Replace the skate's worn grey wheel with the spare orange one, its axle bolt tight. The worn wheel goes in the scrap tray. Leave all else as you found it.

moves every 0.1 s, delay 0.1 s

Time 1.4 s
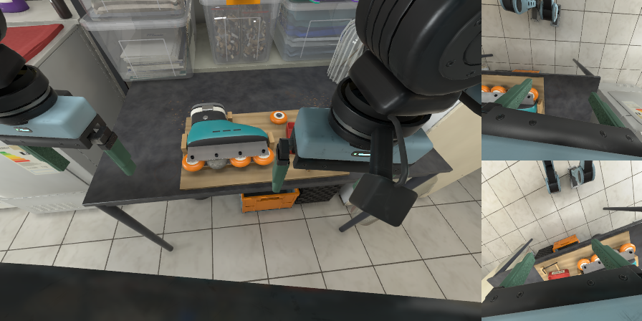C554 R526561283501600500400501508110e601518280 L435565294499600501400499507110e364523266

hold
B501502506
B504507521
B507512539
B508516550
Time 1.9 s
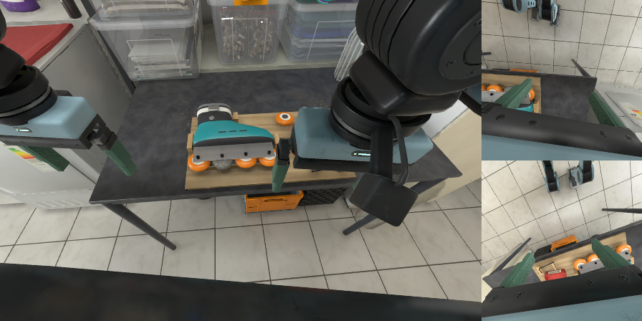C554 R526561283500600500400500508110e603518278 L435565294499600501400499507110e365523267

B508516550
B507513540
B504507523
hold
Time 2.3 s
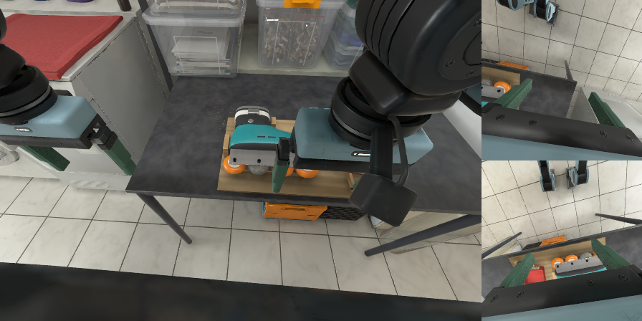C554 R526561283501600500400501508110e603518279 L435566294500600501400500507110e366523267

hold
hold
hold
hold
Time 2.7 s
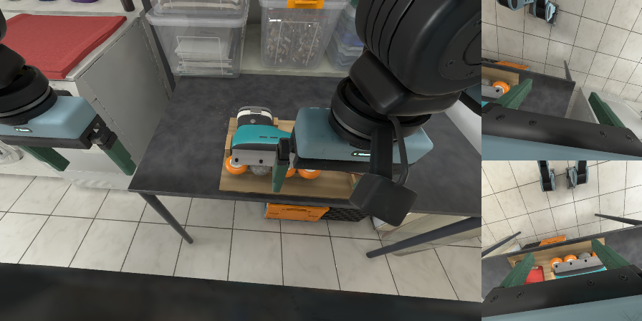C554 R526561283501600500400501508110e601518280 L435565294500600501400499507110e364523266

hold
hold
R506503501502496498460 L503503503500501500482
R512508503504492498460 L507507506500502500464
R518514504504485509460 L512513510500503500500
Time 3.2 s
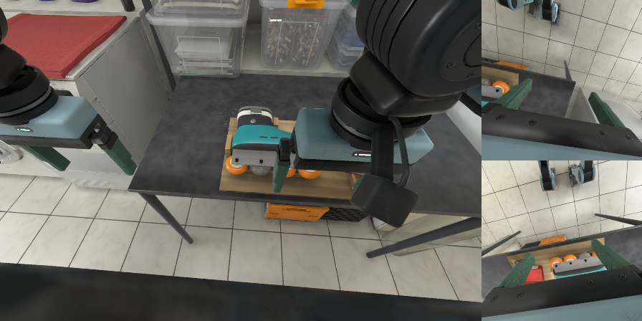C554 R527562283502600501400502505103e602518280 L435566295500600501400500508105e365523266

R522518505503479521460 L517517515500504500466
R525520506508476526460 L521520518500506500500
R524519506514475526462 L522522519500506500476
R520514505518477520500 L522524520500506500500
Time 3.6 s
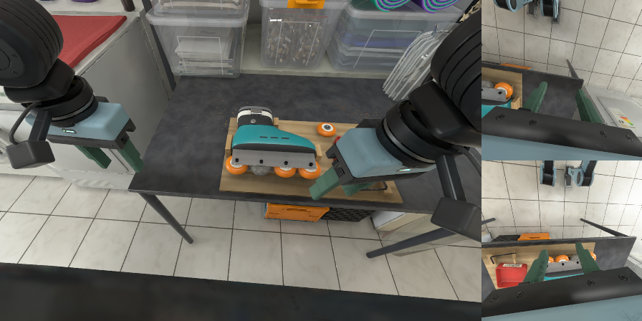C554 R536569285476597506405478477046e622532265 L442573301499600500401499514057e370525274

R516511505519481515500 L524526522500507500478
R514510505518484512500 L525527523500507499500e524507523
R514509505518485511500e517502449 L525527523500507499500
R516509505519486507500 L523523521501506500500
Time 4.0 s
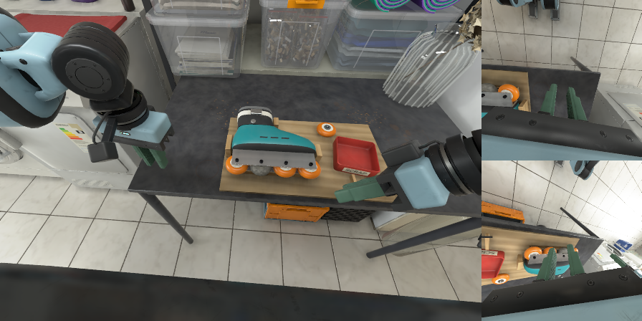C554 R543574287452586518422467446022e637542239 L451582309499600500403500523021e380528284

R517510505521489501500 L520520518501505500500
R517511505522490497500 L515517513500504500500
R517510507523490496500 L510511509500503499500
R521513508526489495500 L505505505
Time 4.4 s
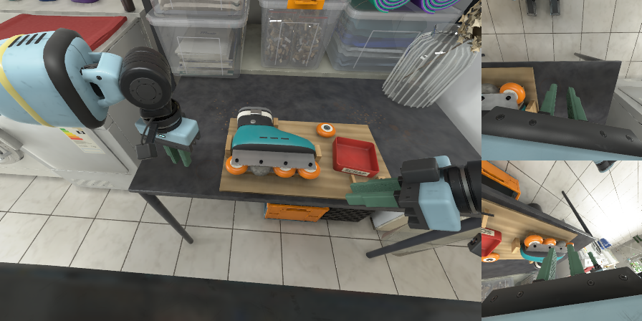C554 R550580290442574533438486423022e641541222 L461594318499600499405500531021e389532291

R525515507532487493500 L502502502501501500500
R526514505533487492500
R521511504526490493500
R517509504519493494500e499498484
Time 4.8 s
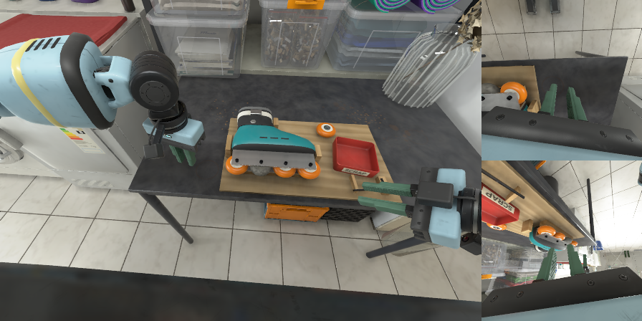C554 R561586293440561552454527415022e642536207 L463595319500600500406500533021e391533292

R515509504517494494500
R514508504517494494500
R515508504515496493500
R514508504511499491500e500501494
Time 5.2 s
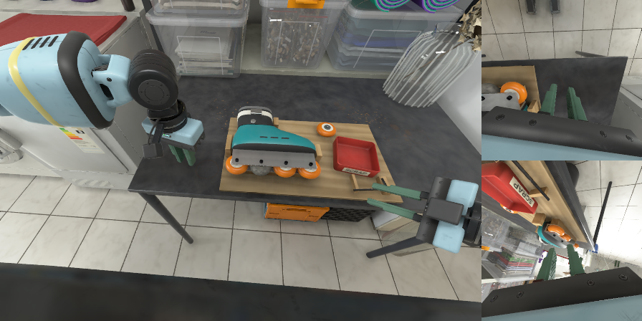C554 R567589294439551561466553422022e641535201 L463594319500600500406500533021e391533292

R513508503509501490500e499503495
R512507503509501490500
R512507502509501490500
R513507502509501490500
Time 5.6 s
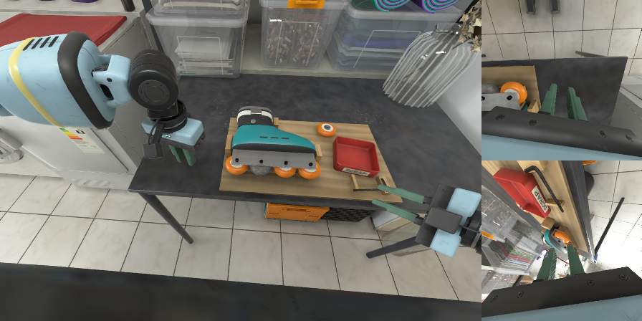C554 R573593296446549568475568431022e641536199 L463595319500600500406500533021e391533292

R513508503509501489500
R514510503508503488500
R515511504508505486500e497517490
R515512504508506486500e497517492
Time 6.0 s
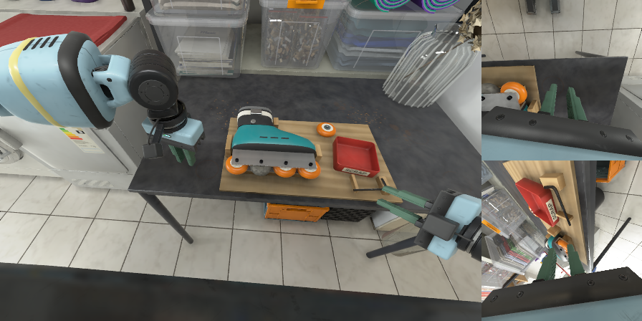C554 R579597297456548576485580441022e640542194 L463595319500600500406500533021e391533292

R515511504507506486500e496519493
R513511503506507488500e497516496
R509511502504509490500e502502510
R506510502503510492500e506489526
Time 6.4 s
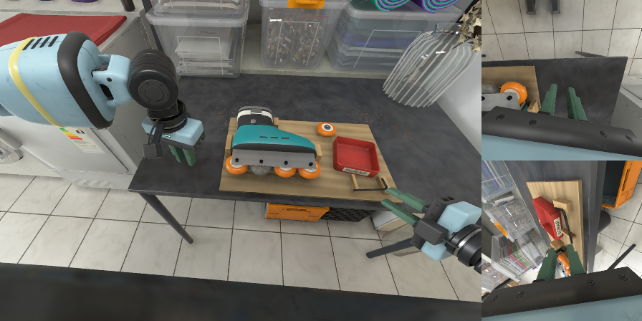C554 R585601299473547584497587451022e639549191 L463594319500600500406500533021e390533292

R505510503503510493500e507486534 L500500500
R505509503504511493500
R505509503504509493500
R503510502505505496500
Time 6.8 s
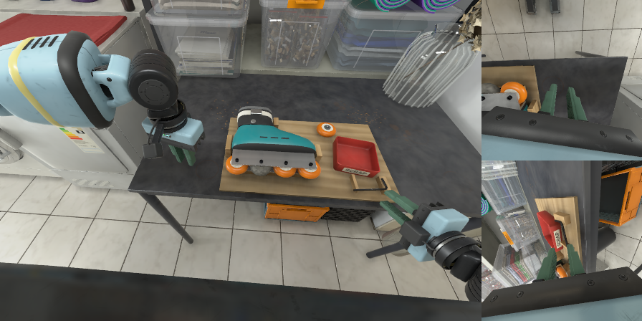C554 R588606300492544590500590456022e641544204 L463594319500600500406500533021e391533292

R501509502506502499500
R499504501
hold
hold
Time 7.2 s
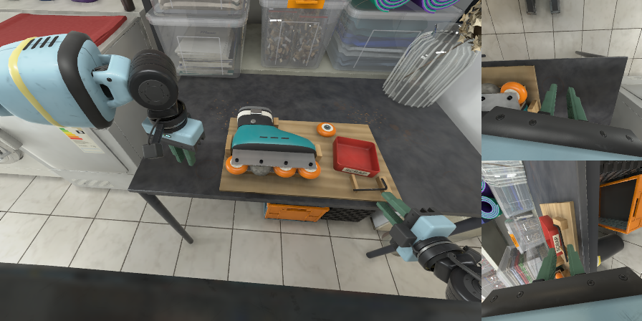C554 R588609300498537593501593463022e642543215 L463594319500600500406500533021e391533292

hold
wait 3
R501502504500499501493
R501504508500498501491
R501507514500498500500e499502511
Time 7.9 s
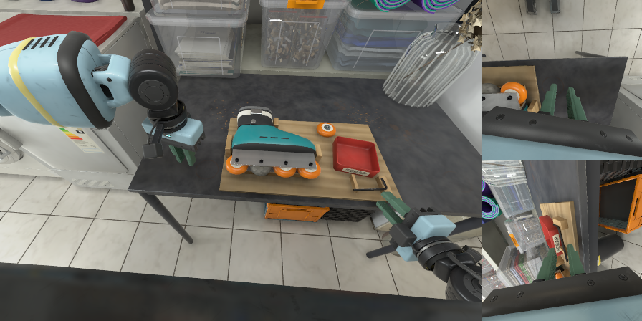C554 R589609301497537593501593463022e642543215 L463594319500600500406500533021e391533292

R502508518500498499500
R502508517500498500500
R501505514e499502510
R499503509e499504506
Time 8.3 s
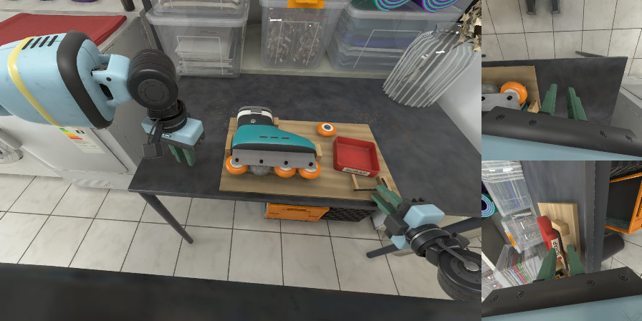C554 R589612308494537593502593463015e641544221 L463594319500600500406500533021e391532292

R499502505
R500498503
R500495502
R500496500
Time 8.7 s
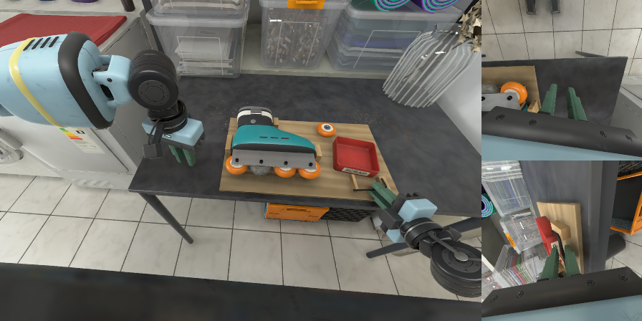C554 R589612311494537593502593463013e641545223 L463595319500600500406500533021e391533292

hold
hold
R500500500500500500487
hold
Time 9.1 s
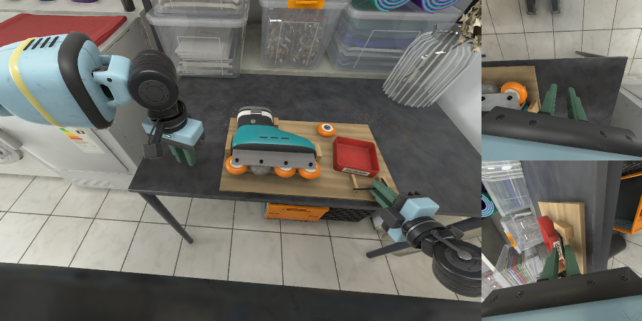C554 R589611311494537593502593463013e641545222 L463595319500600500406500533021e391533292

hold
hold
hold
hold
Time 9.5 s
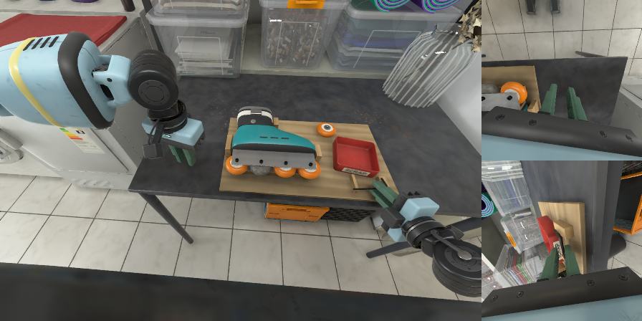C554 R589611311494537593502593463013e641545222 L463595319500600500406500533021e391533292

hold
hold
hold
hold
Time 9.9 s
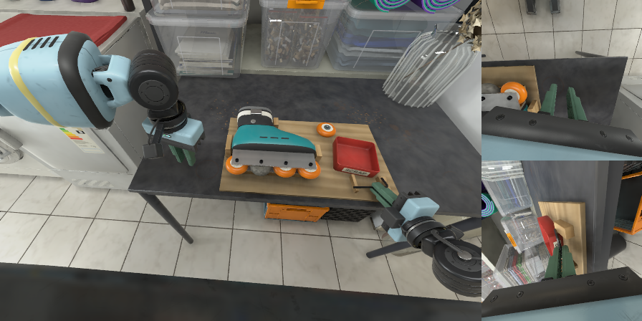C554 R589611311494537593503593463004e641545222 L463595319500600500406500533021e391533292

hold
hold
R501501499
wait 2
R500501500
hold
R500500500
R500496500
R499491501498499501500
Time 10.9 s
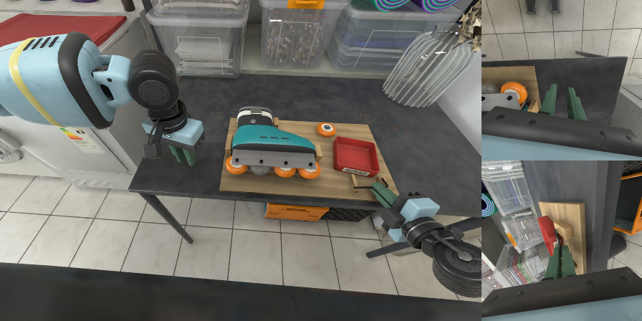C554 R589611311494537593503593463004e641545222 L463595319500600500406500533021e391533292

R493486502496497504500
R486481503493495507500
R481482504489495509500
R478486505486497509500
